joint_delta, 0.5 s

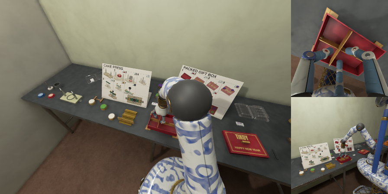R joints -47 30 -23 112 17 40 104, 441 205 74, 3 1 -100, 0 -100 -1, 36, tips 0 -26 147, 22 13 146, -22 13 147. Torso joints 509. Base. Camera 16 176 733, 65 21 -73, 31 -95 0

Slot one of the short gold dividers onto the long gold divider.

R521505524487529505476501t500500500i500500500m500500500 B500500500
